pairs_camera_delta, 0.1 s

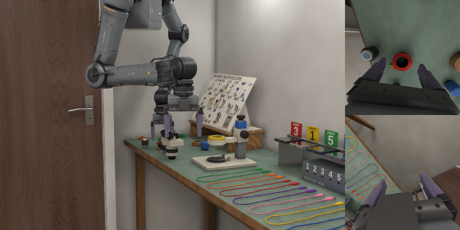R 34 57 1401, 0 99 16, -100 1 -7, 94. L -52 115 2226, 0 99 16, 99 -3 17, 86. Base. Camera 528, 0 -99 -16

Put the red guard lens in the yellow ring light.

R: position x=+0 y=+0 z=+0 | L: position x=+0 y=+13 z=+3 rotation rx=+0.0 ry=+0.1 rz=+0.0 grip=-11 | base forward=+0 left=+0 turn_left=+0.0
